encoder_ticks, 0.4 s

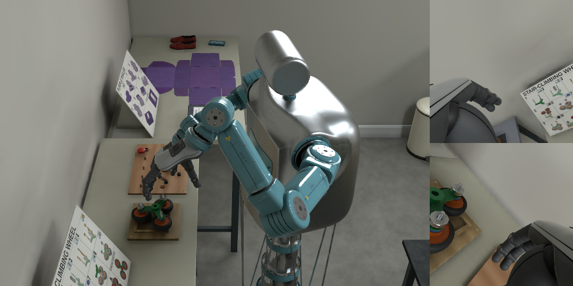R joints -18 52 -5 126 19 -62 45, 349 -350 97, 0 0 -100, 99 -14 0, 34, tips 15 22 124, 24 71 126, 7 71 125. L joints 105 50 -47 91 74 -113 32, 464 328 592, 0 0 -100, -100 0 0, 96, tips 15 12 123, 21 -106 124, 4 -106 125. Torso joints 456. Base. Camera 668 1327 1437, -24 -78 -58, -96 29 0
1838,2638,1986,3484,2263,1342,2562,34,15,22,124,24,71,126,7,71,125,3243,2615,1512,3086,2888,758,2414,96,15,12,123,21,-106,124,4,-106,125,456,0,0,2048

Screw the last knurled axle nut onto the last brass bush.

1712,2819,2041,3407,2462,1614,2395,34,15,22,124,24,71,126,7,71,125,3243,2614,1512,3085,2887,758,2414,96,15,12,123,21,-106,124,4,-106,125,456,0,0,2048
